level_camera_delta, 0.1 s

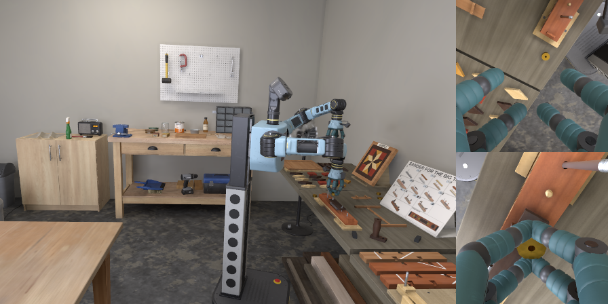R 606 559 1647, 0 100 0, 83 0 55, 0, tips 19 -3 130, 19 3 130, -19 3 130, -19 -3 130. L 634 313 1821, 0 100 -1, -84 0 -54, 48, tips 19 32 131, 19 -32 131, -19 -13 131, -19 12 131. Base. Camera 660, 1 21 98, 100 -4 0

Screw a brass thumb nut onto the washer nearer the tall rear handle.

R498512502500500500500t499505498i500492496m500491496r500509496 L500500500500500500501t500500500i500500500m500500500r500501499
